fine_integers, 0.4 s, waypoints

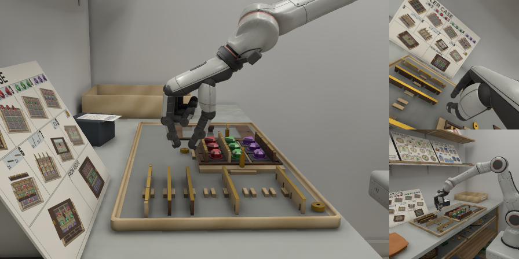R 718 70 94, 7 -2 -100, 99 -9 7, 4, tips 22 48 177, 22 85 178, 9 62 106, -14 57 94, -30 55 84. Base. Camera 765 954 332, -7 -97 -23, -100 7 2
71833,7043,9434,22725,20771,661,373,2165,4837,17661,2218,8474,17788,879,6204,10559,-1393,5693,9381,-3010,5549,8443,0,0,0

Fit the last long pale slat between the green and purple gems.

79176,17459,7846,22634,20855,1026,365,2145,4794,17650,2198,8524,17782,908,6214,10586,-1398,5690,9325,-2990,5597,8409,0,2,0
